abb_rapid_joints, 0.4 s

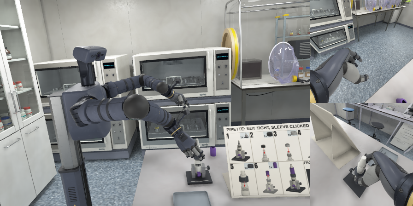R joints 107 43 -127 114 -131 82 -17, 572 -259 1030, 45 15 -88, 30 -95 -1, 48, tips 15 15 124, 24 78 126, 6 78 125, -10 41 64, -22 40 57. L joints 96 37 -95 110 46 -98 150, 611 168 1143, 53 -22 -82, -38 -92 0, 32, tips 15 -14 125, 15 -79 126, 6 -44 74, -9 -41 66, -21 -39 59. Torso joints 777. Base. Camera 358 -1232 1554, 3 97 -25, 100 -6 -8
T_ROB_R: MoveAbsJ [106.7,42.7,-126.5,114.2,-131.2,82.1,-16.8], vmax, fine, tool0;
T_ROB_R: g_MoveTo 48.1;
T_ROB_R: Set_thumb [15.1,15.3,124.3];
T_ROB_R: Set_index [23.5,78.2,125.7];
T_ROB_R: Set_middle [6.2,78.5,124.9];
T_ROB_R: Set_ring [-9.8,40.7,64.5];
T_ROB_R: Set_little [-21.7,39.8,57.3];
T_ROB_L: MoveAbsJ [96.4,37.3,-94.8,110.0,46.2,-97.7,149.7], vmax, fine, tool0;
T_ROB_L: g_MoveTo 32.2;
T_ROB_L: Set_thumb [15.0,-14.2,124.5];
T_ROB_L: Set_index [15.3,-79.3,125.9];
T_ROB_L: Set_middle [6.4,-43.6,74.0];
T_ROB_L: Set_ring [-9.5,-40.6,66.2];
T_ROB_L: Set_little [-21.5,-39.4,59.1];
Set_torso [777.3];
Set_base [0.0,0.0,0.0];

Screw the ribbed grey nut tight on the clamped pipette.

T_ROB_R: MoveAbsJ [107.4,62.6,-127.2,114.0,-138.3,41.0,-66.3], vmax, fine, tool0;
T_ROB_R: g_MoveTo 48.4;
T_ROB_R: Set_thumb [15.2,14.5,124.3];
T_ROB_R: Set_index [24.4,78.7,125.7];
T_ROB_R: Set_ring [-9.8,40.7,66.5];
T_ROB_R: Set_little [-21.7,39.8,59.3];
T_ROB_L: MoveAbsJ [96.3,37.3,-94.8,109.9,46.2,-97.6,149.6], vmax, fine, tool0;
T_ROB_L: g_MoveTo 32.4;
T_ROB_L: Set_thumb [15.4,-14.2,124.8];
T_ROB_L: Set_index [15.4,-79.5,125.9];
T_ROB_L: Set_middle [6.4,-43.6,74.1];
T_ROB_L: Set_ring [-9.5,-40.6,66.4];
T_ROB_L: Set_little [-21.3,-39.7,58.5];
